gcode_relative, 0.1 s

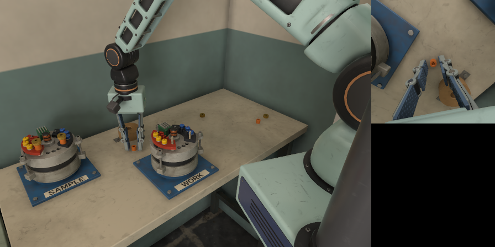R 501 304 25, 0 0 -100, 29 96 -1, 28. Base. Camera -203 349 513, 82 -25 -52, -29 -96 0

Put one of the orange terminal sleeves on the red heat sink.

G91 G1 X0.0 Y0.0 Z0.0 A0.1 B-0.4 C0.0 S0.0
